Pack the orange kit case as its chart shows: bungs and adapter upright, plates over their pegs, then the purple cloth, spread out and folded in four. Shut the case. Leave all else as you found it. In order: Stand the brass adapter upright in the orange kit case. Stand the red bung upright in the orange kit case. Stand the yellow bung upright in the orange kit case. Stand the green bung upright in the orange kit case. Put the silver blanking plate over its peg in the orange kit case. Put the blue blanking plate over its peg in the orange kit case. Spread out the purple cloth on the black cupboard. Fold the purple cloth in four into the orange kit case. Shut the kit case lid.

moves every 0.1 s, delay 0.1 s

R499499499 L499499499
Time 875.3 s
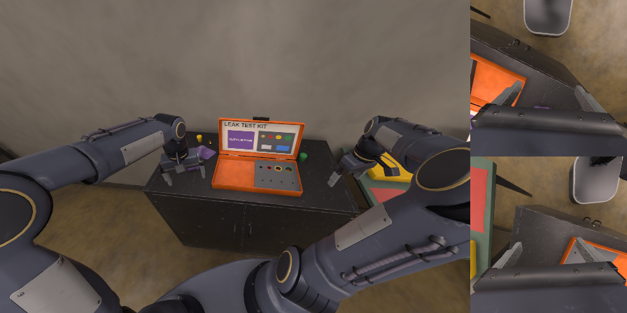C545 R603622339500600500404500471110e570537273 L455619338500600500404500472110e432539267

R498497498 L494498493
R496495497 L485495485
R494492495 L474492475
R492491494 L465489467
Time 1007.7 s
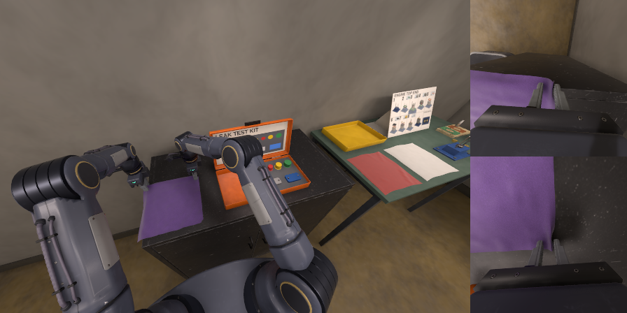C545 R449661375500600500471500596021e505574327 L393661358500600500471500596022e416563293

R497500511 L497499511
R497499512 L497499512
R498500509 L498500509
R499503505 L499502506
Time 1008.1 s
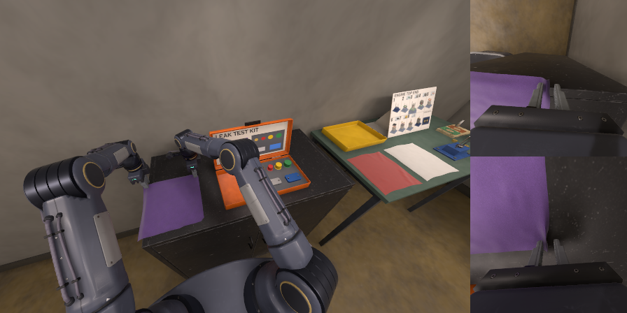C545 R448661379500600500471500596021e503578328 L392661362500600500471500596022e416566296

R500498502 L500499502
R501485501 L501489501
R502471498 L501477499
R504461490 L501467496
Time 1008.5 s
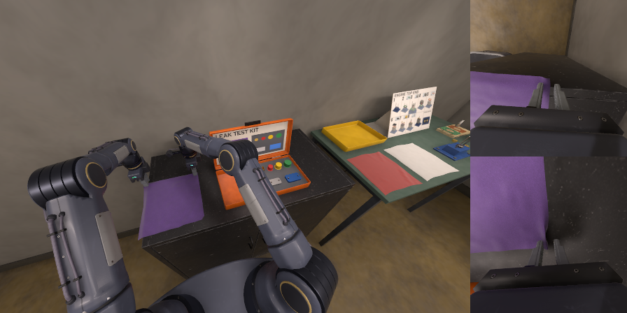C545 R447658380500600500471500596021e503580328 L391659363500600500471500596022e416567297

R509461477 L500466487501500500503
R515468464 L500471475
R518474454 L499477464500500500504
R520477450e529460477 L500481458
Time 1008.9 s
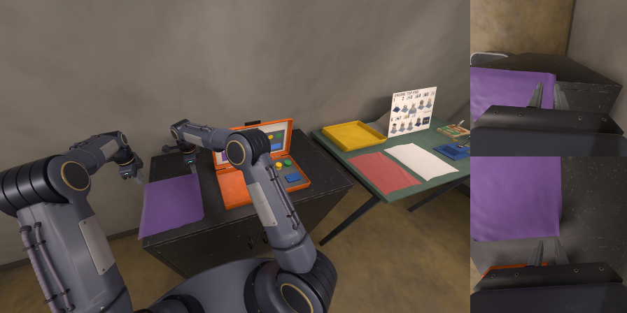C545 R451644370500600501471499596021e508566322 L391647357500600501471499596023e416559289

R521477449 L500484455
R522478450 L500485454
R525482453499500500503 L499485454499500500504
R532486459 L499484454
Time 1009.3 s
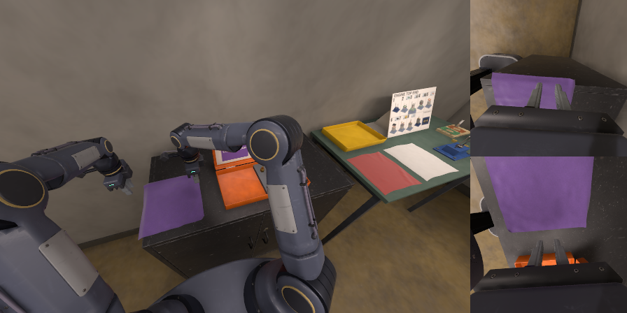C545 R460636350499600501471499596021e521550312 L390641339500600501471499596030e416548275

R540491464499500500507 L500485454
R547496469 L500485454
R550499473500500500511 L500485456500500500504
R550499475 L500486459
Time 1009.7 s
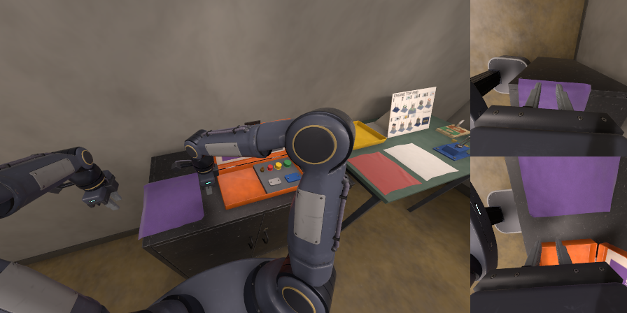C545 R476633336499600500471499596032e536541301 L390635320500600501472500596034e416541257

R544499478 L500488465
R534499483 L500491473
R521500489 L500494483
R510500495 L500497492
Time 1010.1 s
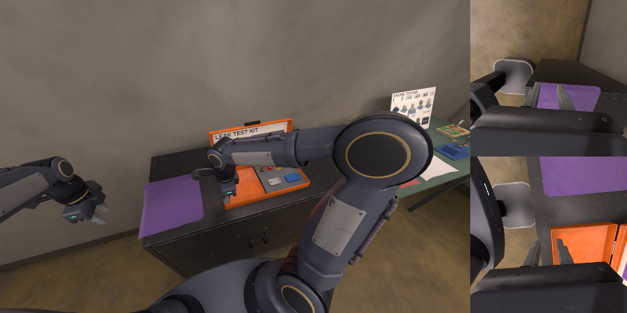C545 R493633328499600501471499596032e550537291 L389630307500600501471499596034e417538243

hold
hold
hold
R490504496 L508505498
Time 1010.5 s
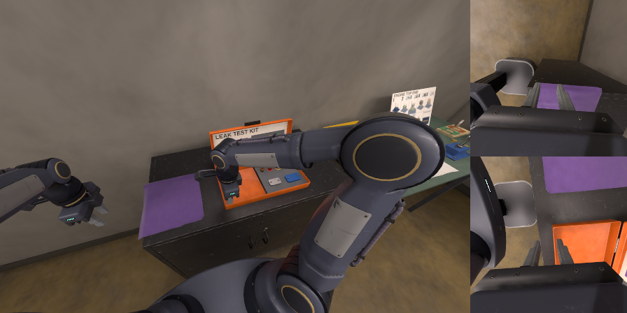C545 R494633327499600500471499596032e552536290 L389630306500600500472500596034e417537241

R478510494500499499500 L517513497500499500500
R465517492 L526521497
R456521490500499500500 L532526496500499500500
R452524489 L536528495500498500500
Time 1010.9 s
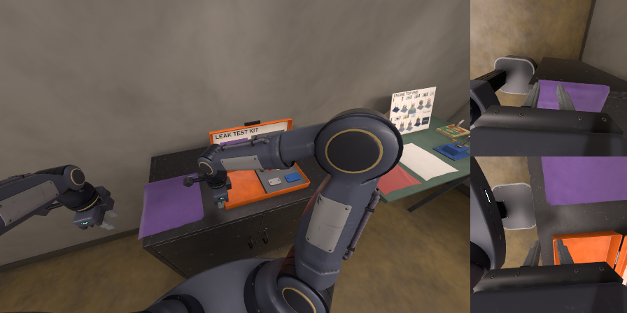C545 R483638325500600500470500595032e544537294 L397637306500600500471500596034e417537241

R452524489500499500500e455514519 L537530495
R460524491500499500500 L529528496500499500500e506500517
R469524492 L521526497e505501519
R483522495 L511521498
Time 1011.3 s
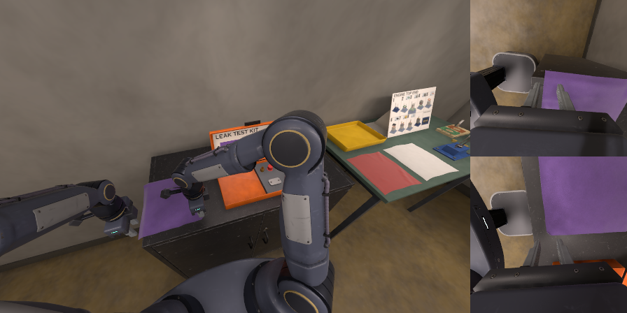C545 R465648321501600500469501595032e526542302 L410649304500600500469500595034e419537246

R492520497 L506517498
R499512499 L502509499
hold
hold
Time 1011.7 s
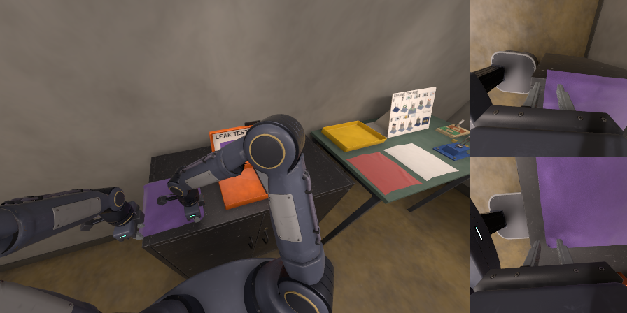C545 R461655320501600500469500595032e519546304 L412655304500600500469500595034e419538252

hold
R500506500 L501506500500499500500
R500513501 L500513501
R500516501 L500516501
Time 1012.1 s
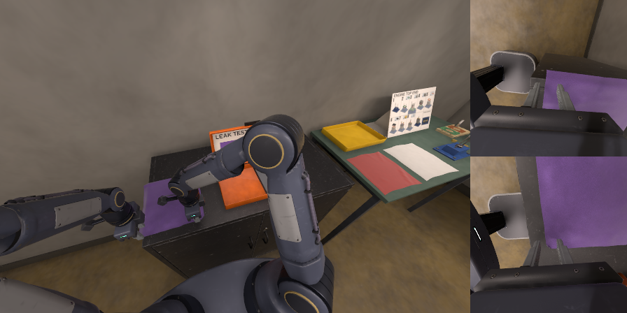C545 R461657320501600500469500595032e518546304 L412657304500600500468500595034e419538253

R501513501500499501500 L501513501
R501511499 L501511499
R501508499 L501508499
hold
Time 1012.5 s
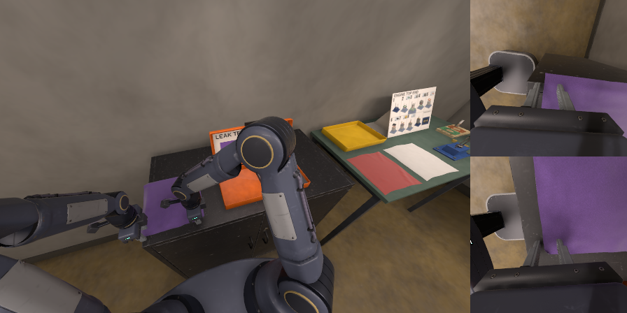C545 R461662321500600500468500595032e515548306 L412662304500600500468500595034e418540258

R501503499500500500496 L501502499500500501496
hold
R501503499499500500496
hold
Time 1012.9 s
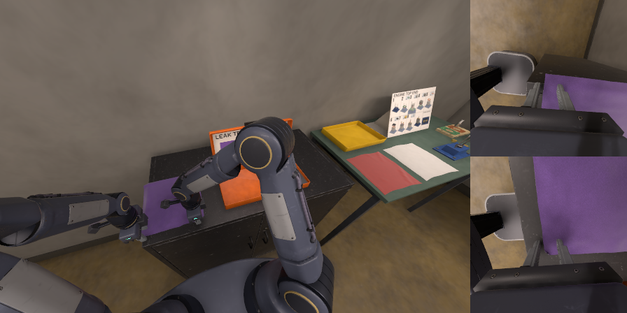C545 R461662321500600501468499595032e515548306 L412662305499600501468499595034e418540259

L501502499499500499496
hold
L501502498499500500496
R501503499500500500496
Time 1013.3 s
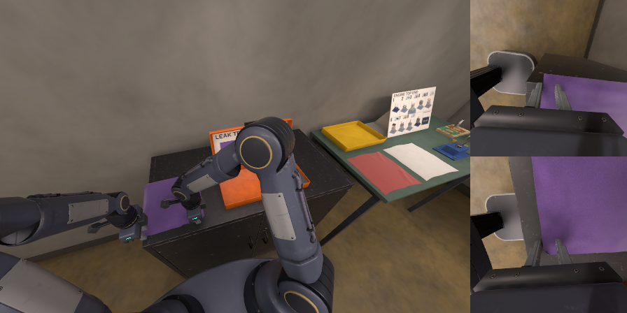C545 R461662321499600500468500595028e515548306 L411662305500600501468499595022e418540259

L501502498499500500496
R502503498499500499496
L501502498499500500496
R502503498499500500496
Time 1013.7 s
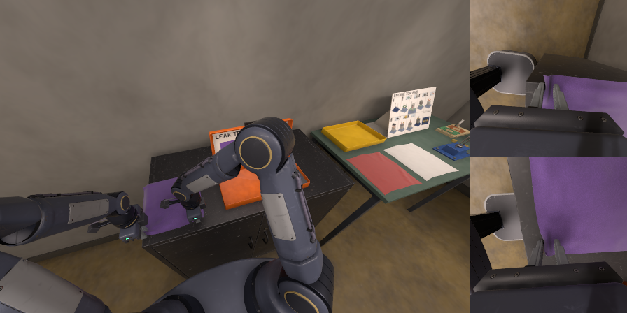C545 R461662321500600501468499595021e514548306 L412662305500600500468499595014e418540259

L501502497499500500496
R502503498499500500496
L501502498500501500497
R502503498499500499496
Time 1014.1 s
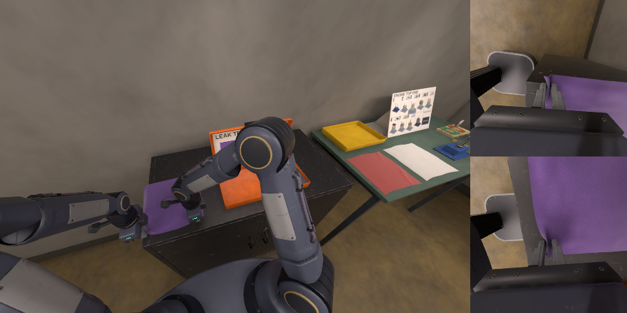C545 R461662321499600501468499595014e515548306 L412662305500600500467499595006e419540259

L501502498499500500497
R502503498499500500497
hold
R502503498500500500497
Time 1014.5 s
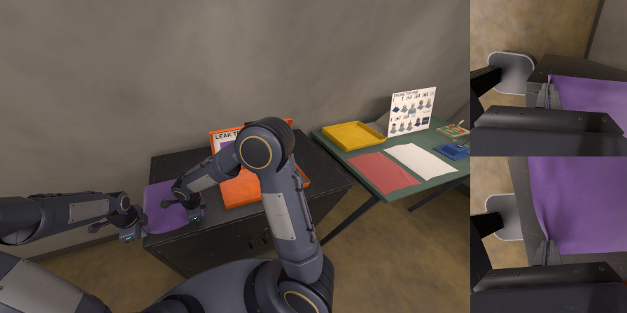C545 R461662321499600500468500595005e515548306 L412662305499600500468500595002e419540259

hold
L501502498500500500505
hold
R502503498499500499500
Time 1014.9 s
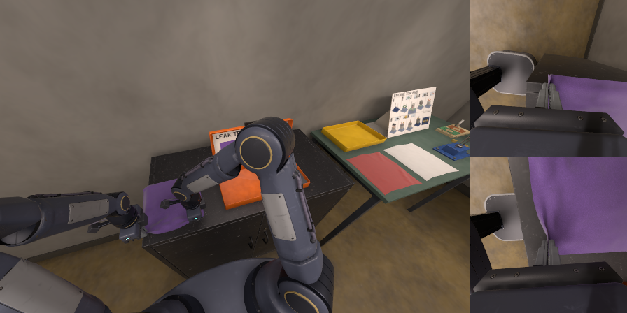C545 R461662321499600501468499595002e515548306 L412662305499600501468499595002e419540259

R502503498499500499505
hold
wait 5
R500491504 L499491504
R498480511500500500500 L497480511500500500500
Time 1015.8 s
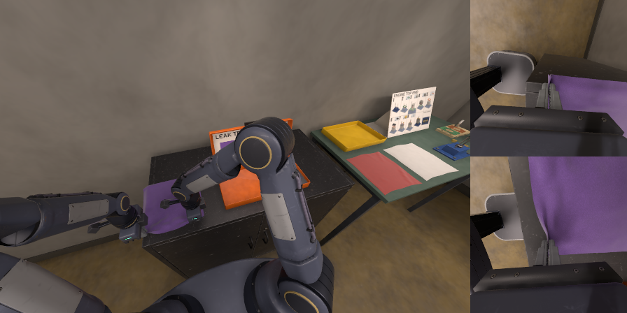C545 R461662321500600500468500595002e515548306 L412662305500600500468499595003e419540259

R495472519 L495472519
R494471523 L494471524
R492471529 L492471531
R490472534 L490471536
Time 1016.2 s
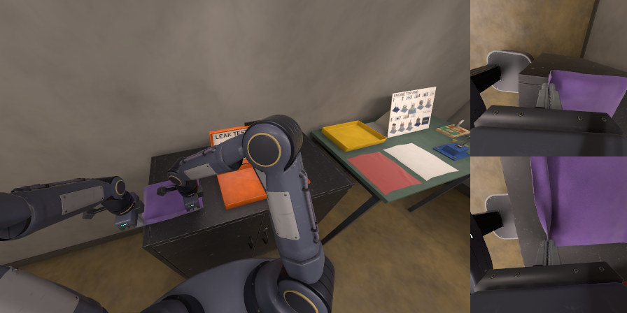C545 R459651329500600500468500595002e518547306 L409651313500600501468499595002e419539256

R490476537 L490475537
R490482536e496512515 L490482536
R490490536 L490491537
R491500534500501500500 L490500536
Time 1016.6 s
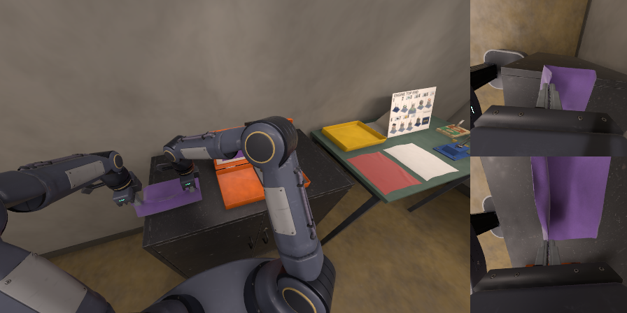C545 R454642344500600500468500595002e518550310 L404642329500600500467500595002e419541262

R491510534 L490509535500501500500
R491517535500502500500 L490516535500502500500
R491523534 L490522535500502500500e499523538
R491525533501502501500 L491525534501502500500
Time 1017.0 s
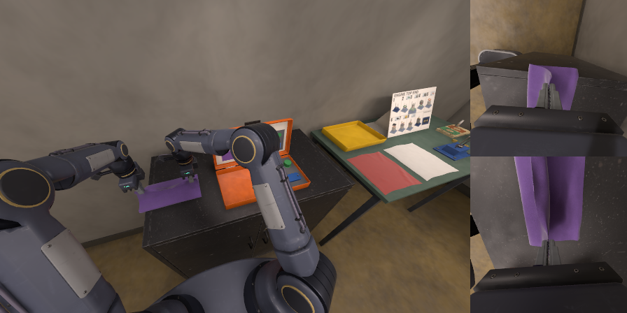C545 R450647359500600499470501595002e512559317 L400647344500600500469500595002e418548276

R492524529 L492524530
R494523524501501500500 L493523525501501501500
R496520516500501500500 L496520517
R498517508 L498517508500501500500
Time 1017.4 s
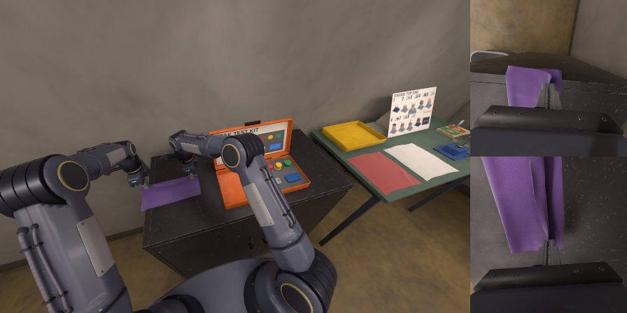C545 R446657370500600500471500596002e505570324 L397657355500600500471500596002e417558289

R500510503 L500509502
hold
L501499499
hold
R501499499500500500510 L501499499500500500510
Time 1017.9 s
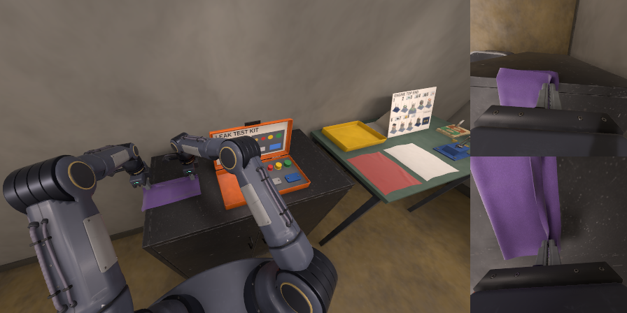C545 R446661372500600500472500596002e504574326 L396661357500600500472500596002e416562292

hold
hold
hold
hold
hold
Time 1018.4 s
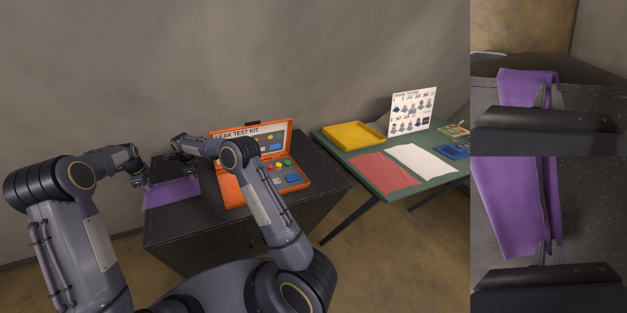C545 R446661372500600500472500596012e504574326 L396661357500600500472500596012e416562292

R501499499500500500509 L500499500500500500509
hold
R500500500
R499500505 L500500504
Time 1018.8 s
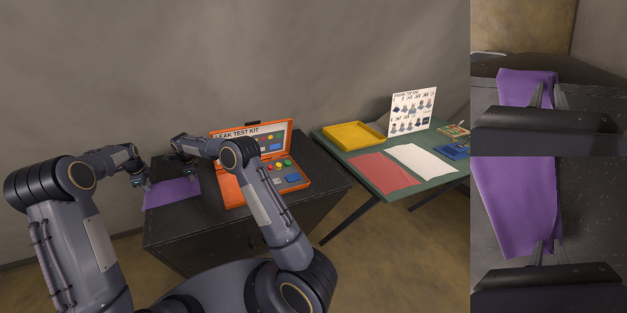C545 R446661372500600500472500596021e504574326 L396661357500600500472500596021e416562292

R498499510 L498500510
R498499512 L497500513
R498500511 L498500511
R499502506 L499501506
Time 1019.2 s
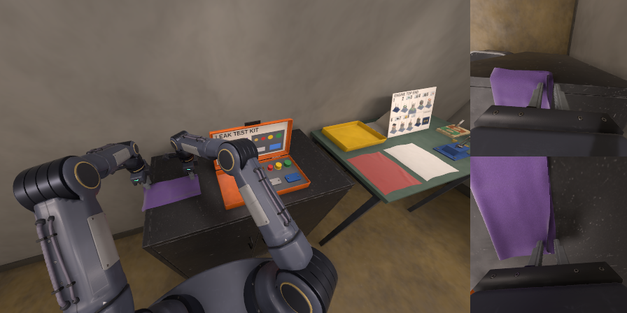C545 R445661375500600499472501596021e502578327 L395661360500600500471500596021e416565294

R500501503 L500502503
R500491501 L500495501
R501478500 L501485501
R504465495 L501476501
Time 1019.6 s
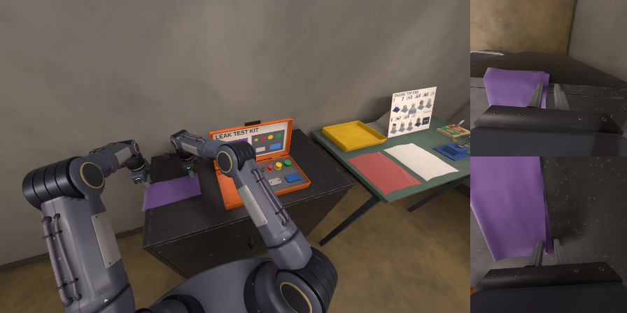C545 R444660377500600499472501596021e501580328 L394661362500600500471501596021e415566296

R508461487 L501471500500499500500
R515464475 L500474497499495498500
R521472465e528460484 L499480495498490496503
R525475459e532459481 L497488492496486494500
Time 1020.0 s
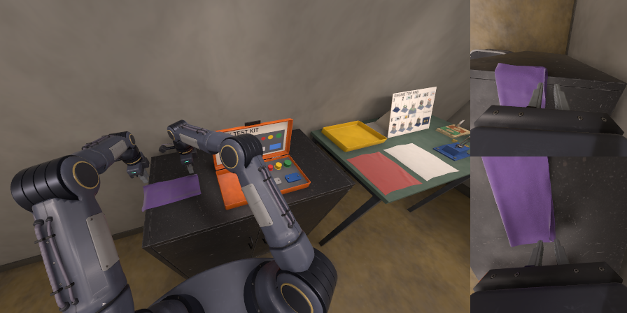C545 R447646372500600500472500596021e506569323 L394651363501600499469501595021e416563293

R527477459e532463479 L497494491496483493505
R531478465 L497498490496482492500
R536477474 L497499489495481491500
R542477484 L498498489495481491500
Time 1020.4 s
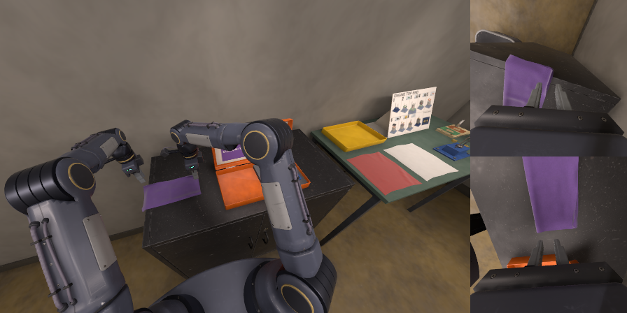C545 R456638358500600500472500596021e520553315 L393648360510599496451508587026e413564293

R548477492 L497498490495481492503
R550478498 L497497490496482492500
R551478501 L497498490496482492500
R551478501 L497498491496481491500
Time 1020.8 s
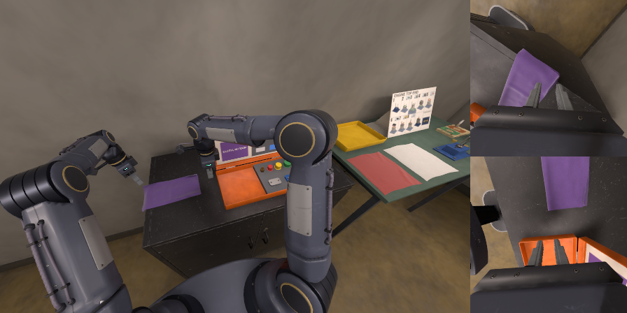C545 R476628353500600500472500596021e535544307 L391648356525597494430523568029e409566292

R552477501 L497498491495481491503
R549479502 L497498491495482492500
R548480504500499500505 L497497491496482492500
R545481505501495499500 L496497490496481492500
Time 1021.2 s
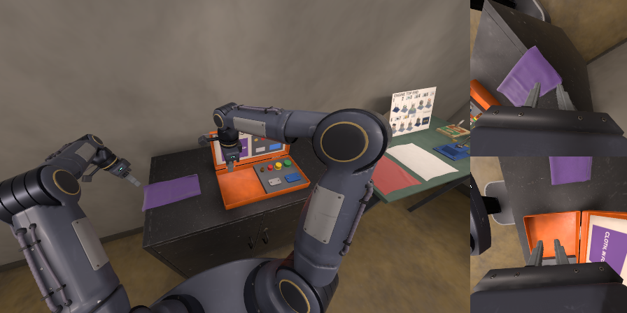C545 R497619354500600500472500596021e549540299 L390647352538592496418536545032e404567290

R542482507502490498515 L497497491496481491503
R540484510504483497500 L496498491495481491500
R536486512505476497526 L496498492496482492500
R534487514506472497500 L496498491495481492500e495500494
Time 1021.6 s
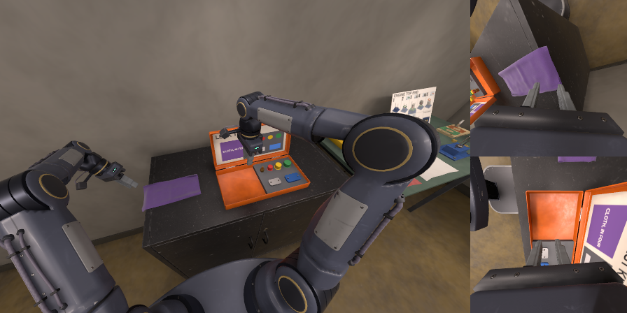C545 R514612357501600503459498591032e558538292 L388646349549587502415548520035e400567287

R532488515507472497511 L496497491496482492504
R531488517507472496500 L496498492496482491500
R530488517506472496511 L495498492496482491500
R529488516506472496500 L495502491497485490500
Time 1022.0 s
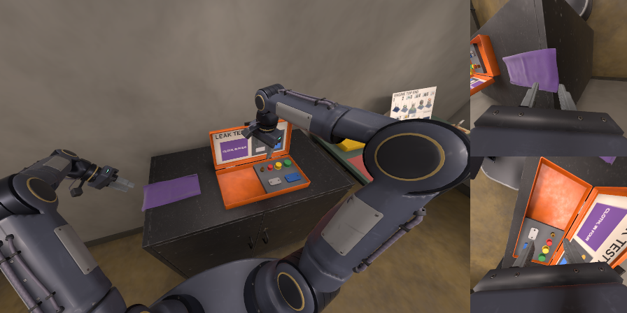C545 R528606364502599513426493567058e563538287 L386645346558581511419559494039e398566283

R530488516507472497510 L495505490499488487500
R529488516507472497500 L496510488502493484500
R530488517506472497511 L496513487504498481504
R529488516506472496500 L495515487506500480500
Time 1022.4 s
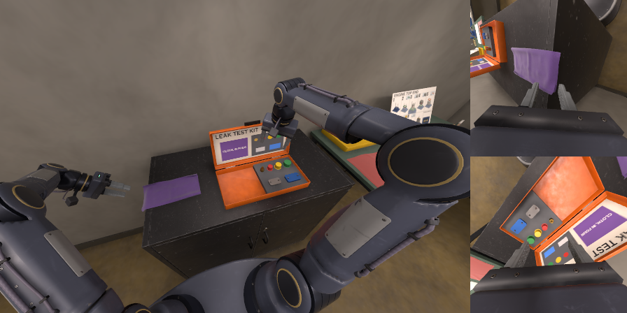C545 R540601371500597522406492532079e566538284 L384647342569570521434572479039e392570280

R529489516507471496509 L495516487506500480505
R528489515507472497500 L495514488506500482500
R527489514506475497504 L496511489505500485500
R522491511505480497500 L497509491504500488500
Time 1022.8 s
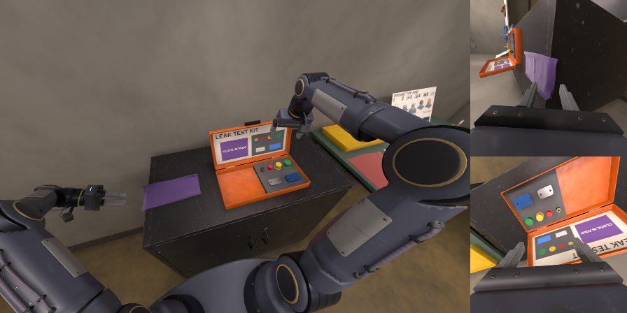C545 R551597378494595530400496493099e568538283 L382654337585547525456588486044e382583279

R514494507503486498500 L499506494503500492500
R507497503501493499500 L500502497
hold
L501499499500500500500
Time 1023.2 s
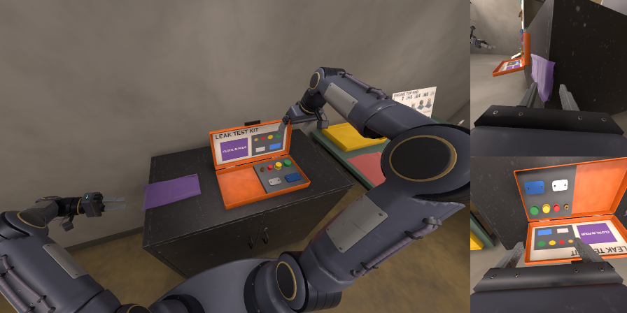C545 R558594382490594532404500471103e569539284 L380657335590534527467594490044e377591277

R501500498501500500500
hold
hold
L508503508
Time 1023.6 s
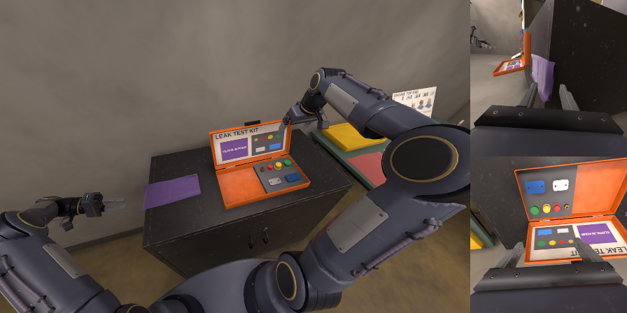C545 R558594382490594533404500471103e569539284 L381656335590534527467594490044e377591277

L516507516
L523509521
L525510521500499500500
L525510517
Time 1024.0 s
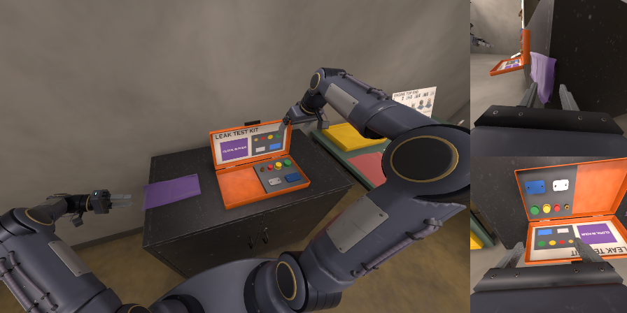C545 R558594382490594533404500471103e569538284 L386659340590534527467594490044e379592281

L524509511e508498510
L522507507e508497510
L518505505
L509497502
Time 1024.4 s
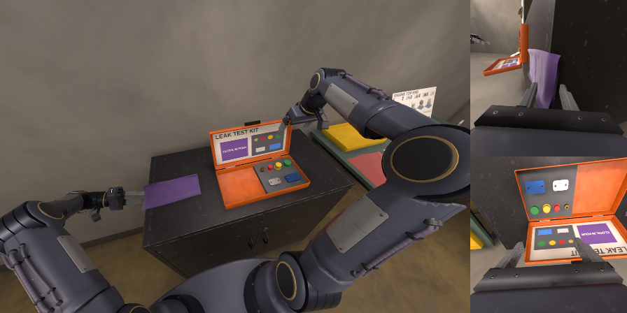C545 R558595382490594533404500471103e569538284 L396663346590534528467594489044e382592285

L501489499
L498484498
L498485499
L499491499
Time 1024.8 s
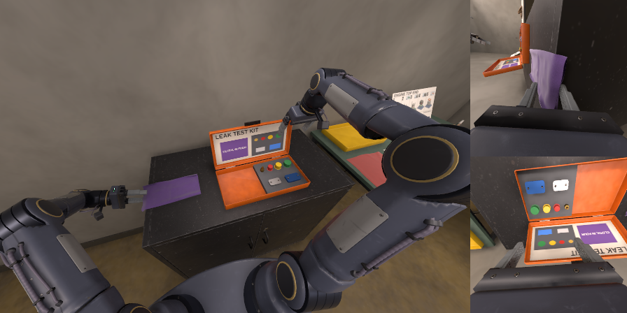C545 R558595382490594533404500471103e569538284 L397660346590534528467594489044e383589284

hold
hold
L500499499501500500495
hold
L501499499500500500500
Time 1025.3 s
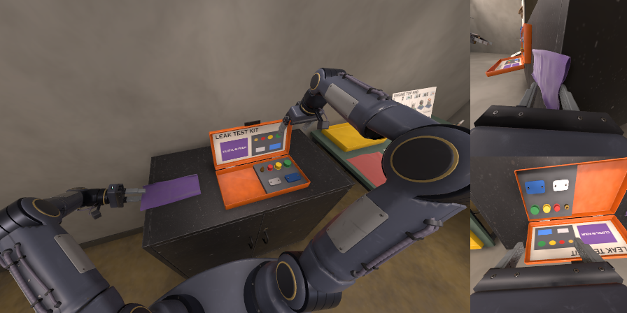C545 R558595382490594533404500471103e569539284 L397658346590534528467594490044e383588284

hold
L500499499500500500495
L500499499
L500499499500500500495
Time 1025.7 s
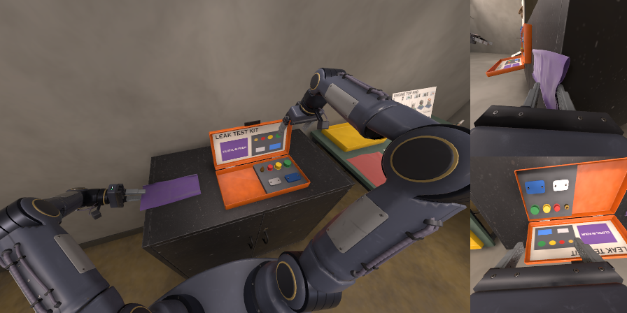C545 R558595382490594533404500471103e569539284 L397658346590534528467594490034e383588284

hold
L501499499500500500495
hold
L501499500500500500495
